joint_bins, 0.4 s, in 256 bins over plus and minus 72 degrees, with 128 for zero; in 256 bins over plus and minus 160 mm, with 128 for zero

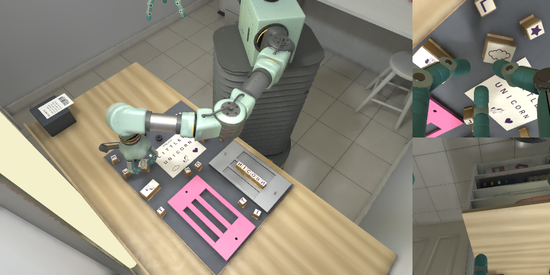R joints 111 36 -78 107 -117 136 115, 423 -158 236, 0 0 -100, 0 100 0, 142, tips 0 -82 147, 71 41 147, -71 41 147. L joints 96 56 -88 65 -131 121 -92, 546 493 88, -1 -1 -100, 53 -85 0, 29, tips 0 22 146, 20 -11 147, -19 -11 147. Torso joints 260. Base. Camera 383 967 882, -6 -57 -82, -99 13 -1

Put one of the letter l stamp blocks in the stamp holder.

128 128 128 128 128 128 128 255 128 128 128 128 128 128 128 128 128 125 108 126 89 131 121 111 51 128 128 128 128 128 128 128 128 128 128 128 128 128
